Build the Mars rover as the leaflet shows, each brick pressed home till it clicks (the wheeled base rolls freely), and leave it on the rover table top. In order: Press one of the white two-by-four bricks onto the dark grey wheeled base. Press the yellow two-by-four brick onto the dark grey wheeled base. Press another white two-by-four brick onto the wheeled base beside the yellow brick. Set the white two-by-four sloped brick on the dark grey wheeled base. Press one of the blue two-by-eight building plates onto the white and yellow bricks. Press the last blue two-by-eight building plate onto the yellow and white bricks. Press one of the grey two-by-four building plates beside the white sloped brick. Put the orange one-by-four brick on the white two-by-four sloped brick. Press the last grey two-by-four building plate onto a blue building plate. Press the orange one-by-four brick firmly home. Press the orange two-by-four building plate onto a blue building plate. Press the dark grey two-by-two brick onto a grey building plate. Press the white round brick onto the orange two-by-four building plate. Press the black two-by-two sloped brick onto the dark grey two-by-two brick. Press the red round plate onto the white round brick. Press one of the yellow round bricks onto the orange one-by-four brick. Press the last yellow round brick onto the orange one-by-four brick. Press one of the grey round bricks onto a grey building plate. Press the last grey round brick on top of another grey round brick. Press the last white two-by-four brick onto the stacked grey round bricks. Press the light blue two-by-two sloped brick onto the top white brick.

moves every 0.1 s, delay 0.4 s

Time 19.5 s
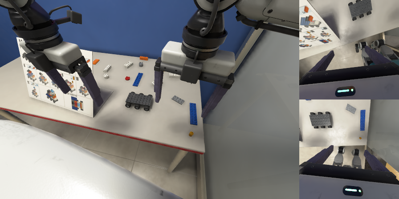C549 R525571306500600500592500461128e591514272 L447573316500600500592500461128e380505282 E523550

hold
R500497500 L500497500
R500491500e500491500 L500491500e500491500
R500483500e500482500 L500483500e500482500
R500477500e500477500 L500477500e500477500
R500474500e499476500 L500474500e500477499
R500476500e500478500 L500476500e500478499
R500478500e500479500 L500478500e500479500
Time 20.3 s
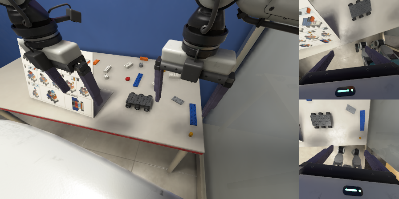C549 R525571306500600500592500461128e591515271 L447572316500600500592500461128e380506282 E523550

R500482500e500480500 L500482500e500480501
R500488500e501484501 L500488500e499484501
hold
hold
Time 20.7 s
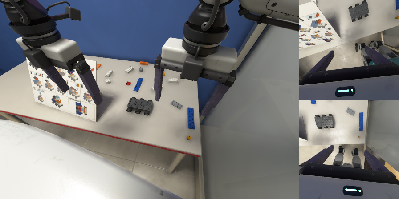C549 R525570306500600500592500461128e591514271 L447571316500600500592500461128e380506282 E523550

hold
hold
hold
hold
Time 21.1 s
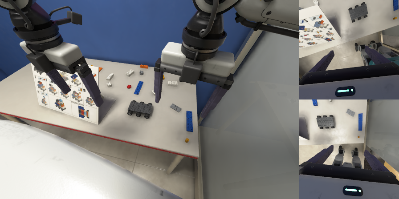C549 R525572306500600500592500461128e591514272 L447573316500600500592500461128e380505283 E523550

hold
L500500500500499499500
L499500501500497498500
L498500502500496498500e497504497
L498500502499495498500
L499500501499494497500e495507496
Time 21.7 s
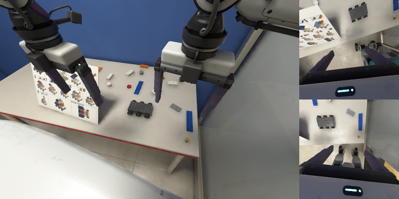C549 R525571306500600500592500461128e591514272 L447573316500600500592500461128e380505282 E523550

L499501502499494496500
L499501502499494495500e494513495
L500502502498493494500
L502502503498492494500
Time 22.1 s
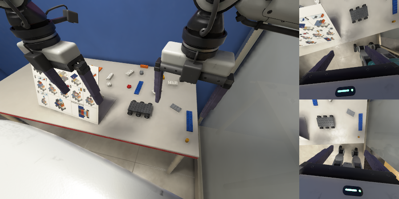C549 R525572306500600500592500461128e591514272 L447573317503600500594497467128e379508281 E523550

L503502503498492494500e495515498
L504502502497493494500e495518500
L506503502497493494500e497519503
L508504502496494494500e498522506
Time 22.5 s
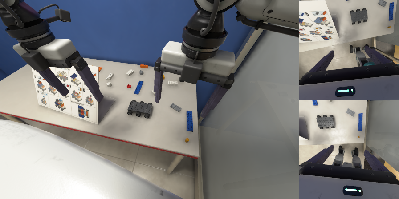C549 R525571306500600500592500461128e591514272 L446573318511599498596489476128e376514279 E523550

L511503502496494493500e499521506
L513503502496495494500e500522509
L515502502496496495500e504520514
L517502502496497495500e506517516
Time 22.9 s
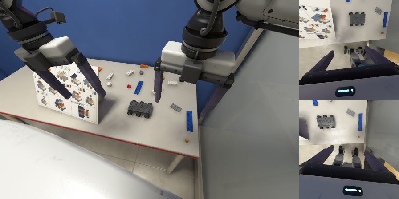C549 R525571306500600500592500461128e591514272 L448574319521598496597479488128e374521279 E523550

L518501502496498496500e507516516
Re500499499 L518500502496499497500e509512518
L519500502496499498500e510509520
Re500501500 L520499502497500499500e512505521
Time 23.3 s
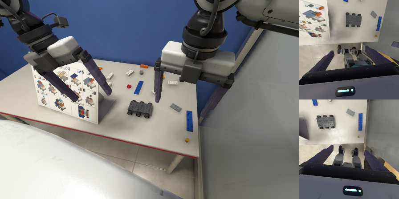C549 R525571306500600500592500461128e591514272 L454575320530595492595469497128e374530284 E523550

Re500501500 L519498502498501501500e513500521
L517497502498500502500e513497520
Re499498500 L515497502499500503500e514494519
Re499500500 L513497503500500504500e514490517
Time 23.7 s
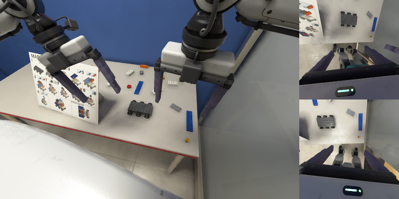C549 R525572306500600500592500461128e591514272 L462576321535593487594465501128e378537291 E523550

L511496504501500505500e515487516
L509496504501500506500e515485515
L507496505502499507500e512483512
L504495505503498507500e513481510
